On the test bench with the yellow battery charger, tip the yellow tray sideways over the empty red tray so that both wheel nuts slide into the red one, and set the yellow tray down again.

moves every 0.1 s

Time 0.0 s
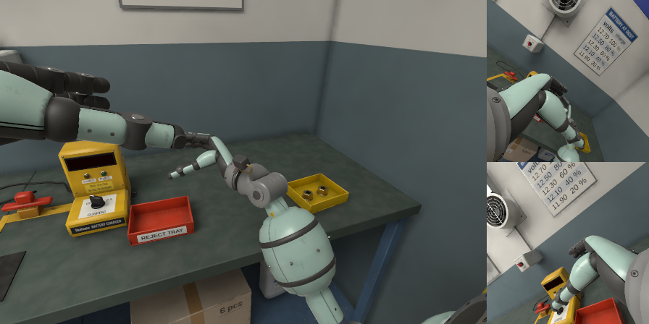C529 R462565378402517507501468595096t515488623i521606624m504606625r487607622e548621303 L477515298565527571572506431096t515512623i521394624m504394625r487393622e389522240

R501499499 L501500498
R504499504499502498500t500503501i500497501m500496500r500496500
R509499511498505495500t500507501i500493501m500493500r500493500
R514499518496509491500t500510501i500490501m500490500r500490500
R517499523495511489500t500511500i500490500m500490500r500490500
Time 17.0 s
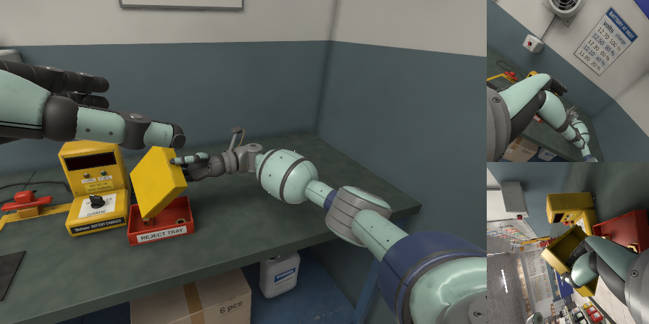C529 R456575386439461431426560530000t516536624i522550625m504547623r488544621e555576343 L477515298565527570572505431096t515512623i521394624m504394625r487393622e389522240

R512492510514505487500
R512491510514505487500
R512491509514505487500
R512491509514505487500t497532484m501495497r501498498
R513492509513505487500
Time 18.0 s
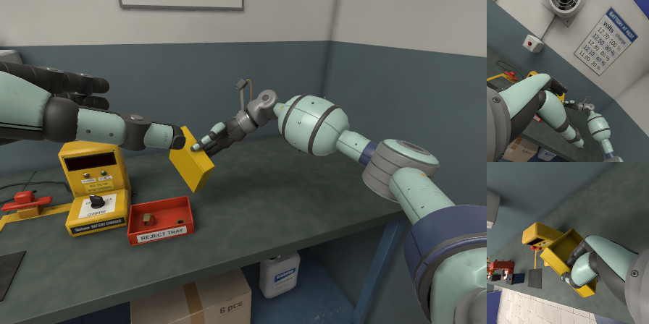C529 R468571399425529441467561572000t515536623i522551625m504548623r488546620e570554346 L477515298565527570572505431096t515512623i521394624m504394625r487393622e389522240

R518497511512507487500
R521500512512508487500
R522502513511508487500
R524504513510509486500
R524505512510509486500
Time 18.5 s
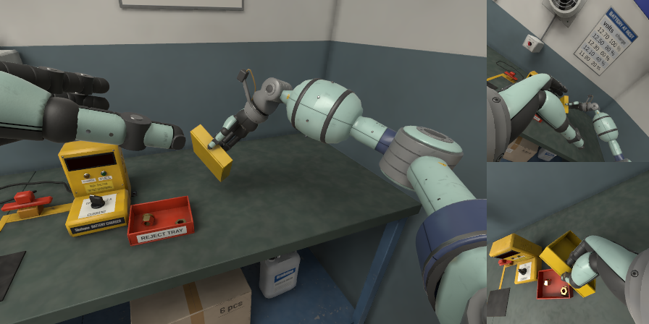C529 R478573408428557460492550586000t515537623i522551625m504549624r488546621e575548344 L477515298565527570572505431096t515512623i521394624m504394625r487393622e389522240

R526506511510509486500
R526507510509509486500m501493496
R527508509509510486500
R526509508509510485500
R527510507508510485500
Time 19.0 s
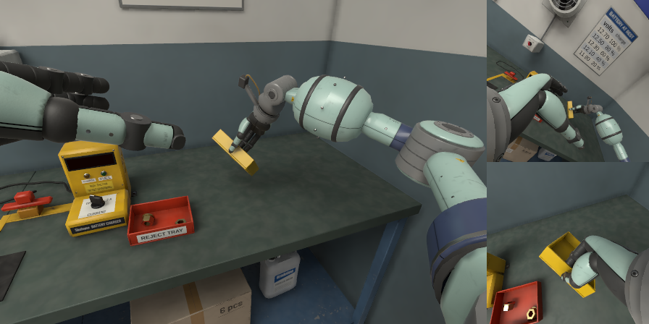C529 R492579415442580484519533593000t515537623i522551625m505549624r488547621e580545342 L477515298565527570572505431096t515512623i521394624m504394625r487393622e389522240

R528511506507510485500
R528512505507510485500
R528513504507510485500
R529515503507510485500
R529516501506511485500
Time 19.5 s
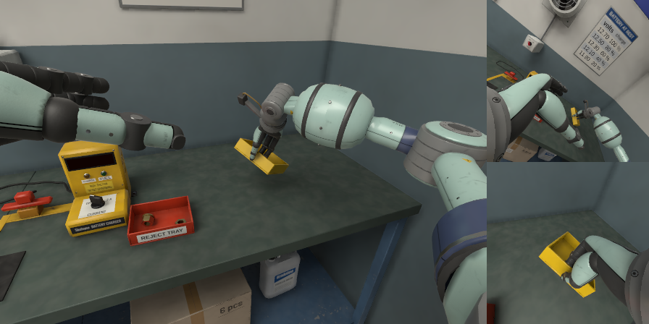C529 R508587419464593504542513590000t515537623i522551625m505549624r488547621e583545341 L477515298565527570572505431096t515512623i521394624m504394625r487393622e389522240

R529518500505511485500
R529519499505511485500m500492495r501495497e486503507
R529521498505511485500e485504507
R528521497504512485500e484506507
R528524496503512485500
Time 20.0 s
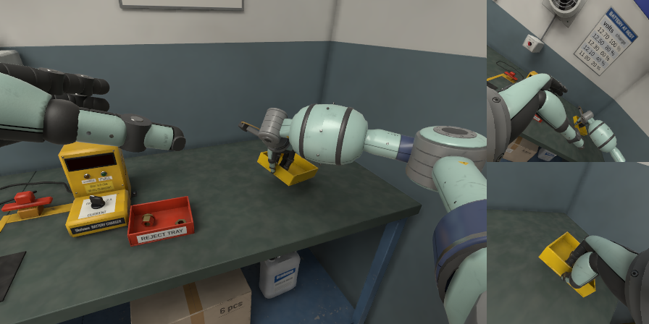C529 R524598420493598516561491579000t515537623i522551625m504549624r488547621e583547341 L477515298565527570572505431096t515512623i521394624m504394625r487393622e389522240

R528526496503512484500
R527527495502513485500
R526528494502513486500
R523525493501512488500
R519520494501511490500
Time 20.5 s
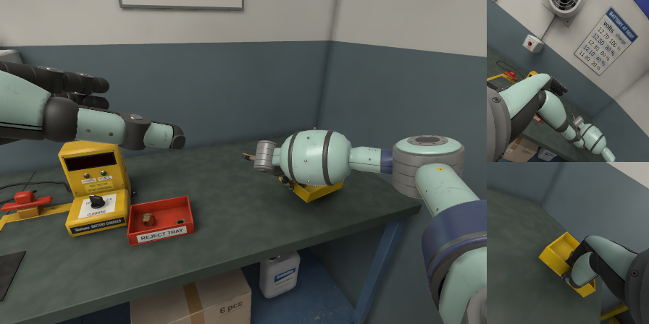C529 R539613418522596518572471563000t515537623i522551625m504549624r488547621e577552343 L477515298565527570572505431096t515512623i521394624m504394625r487393622e389522240

R511511496
R505503497500502498500
hold
hold
R500507499497500500500
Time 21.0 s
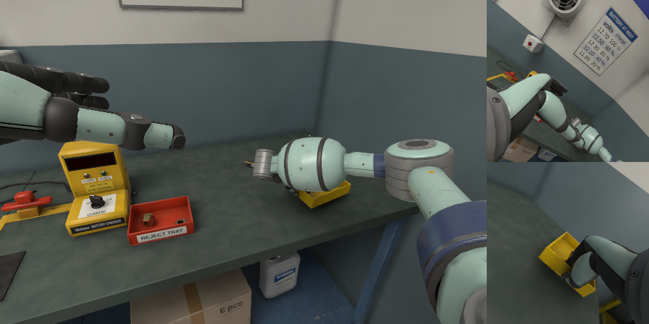C529 R542616418527595517574468559000t515537623i522551625m504549624r488547621e576553344 L477515298565527570572505431096t515512623i521394624m504394625r487393622e389522240

R500515500494500501500
R500517500
R501513499
R501507498500500500500
hold
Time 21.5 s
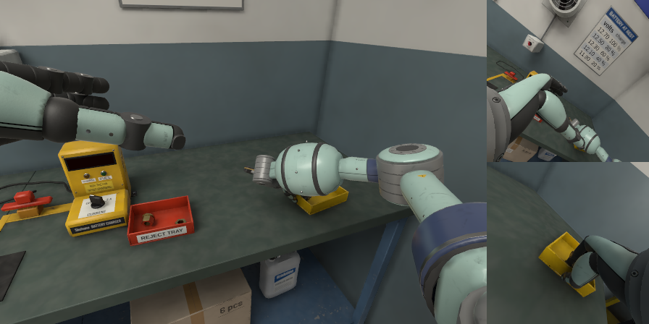C529 R542623418526596511575472561000t515537623i522551625m504549624r488547621e573556344 L477515298565527570572505431096t515512623i521394624m504394625r487393622e389522240

hold
hold
R501500498t498523490i498485493m501493496r500497498
R501501498t499508497i499495498m500498499r500499499
R501501498t500499500i501500500m500501500r501500500
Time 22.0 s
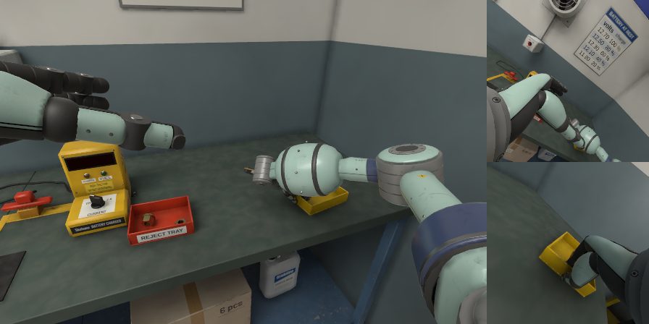C529 R542623418526596512575472561000t515536623i520552626m504550624r488548621e573556344 L477515298565527570572505431096t515512623i521394624m504394625r487393622e389522240

Ri501500500r501500500
Rt500499500i501500500r500501500
Ri500501500m500501500
Rt500498500i501503500m500503500r500503500
R501498499t500494500i500512500m500510500r500508500
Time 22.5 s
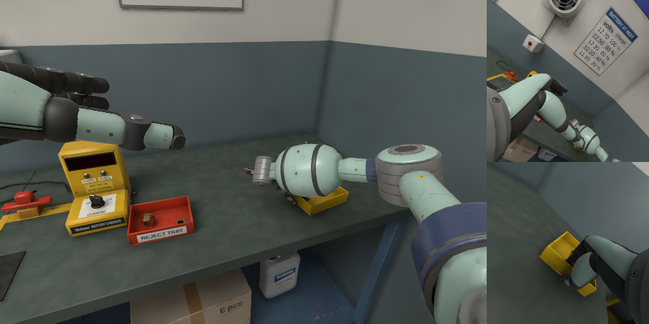C529 R542624418527596511574472561005t515534623i522555626m504553624r488551621e573556344 L477515298565527570572505431096t515512623i521394624m504394625r487393622e389522240

R501493499t500489500i500513499m500513500r500510500
R500486499t500487500i499512499m500514501r500513500
R499473499t500489501i499510500m500513501r499515501
R498461500t500490501i500510500m500512501r499516501
R498452500t500491500i500511500m500511500r499514500
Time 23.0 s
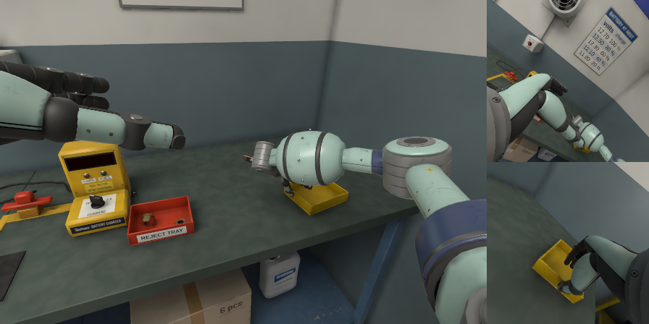C529 R541611418527596512574472561042t515517624i521574625m504574625r488573622e575552344 L477515298565527570572505431096t515512623i521394624m504394625r487393622e389522240

R498450499t500490500i500511500m500511500r500512500
R499455499t500492500i500509500m500509500r500510500
R499466499t500496500
R501481499
R501493499t500501500
